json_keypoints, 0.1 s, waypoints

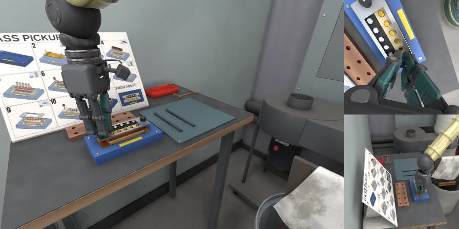R 815 -248 65, -1 0 -100, -51 86 0, 11. Camera 455 -71 274, 55 -71 -44, -79 -62 1
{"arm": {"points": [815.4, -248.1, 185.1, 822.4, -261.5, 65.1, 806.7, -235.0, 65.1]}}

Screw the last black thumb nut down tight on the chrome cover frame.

{"arm": {"points": [815.2, -249.6, 184.8, 810.7, -259.6, 64.8, 819.2, -240.9, 64.7]}}
